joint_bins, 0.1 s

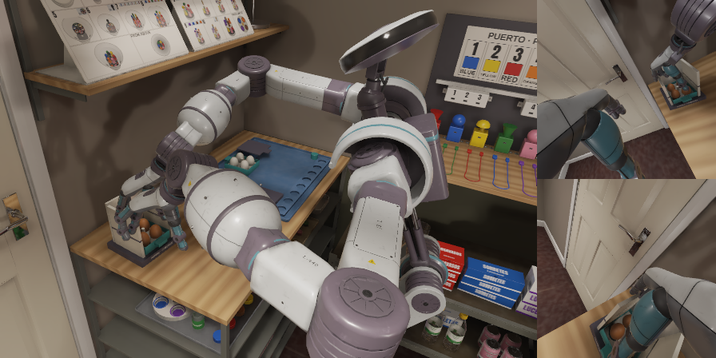R joints 120 10 -107 94 57 -60 77, 736 210 178, 0 0 -100, 94 34 0, 85, tips 21 -14 152, 22 130 153, 9 55 93. L joints 82 94 -53 133 70 -64 45, 547 417 304, 1 0 -100, -100 -1 -1, 119, tips 22 14 152, 30 -130 154, 6 -130 154. Torso joints 476. Base. Camera 94 1073 931, 23 -83 -51, -95 -29 5

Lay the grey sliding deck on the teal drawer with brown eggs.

128 129 128 129 128 128 128 182 128 128 128 128 128 128 128 128 128 128 128 128 128 128 128 128 255 128 128 128 128 128 128 128 128 128 128 128 128 128
